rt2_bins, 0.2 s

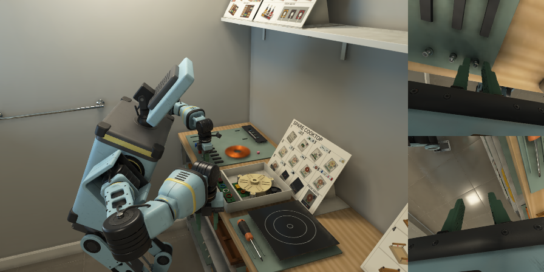R 351 -306 152, 0 1 -100, 100 4 0, 44. L 327 351 33, 0 0 -100, 31 -95 0, 22. Base. Camera 395 -1115 855, -5 91 -42, 100 3 -4

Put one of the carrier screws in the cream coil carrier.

0 128 128 128 128 128 128 154 128 128 128 128 128 130 255 128 128 128
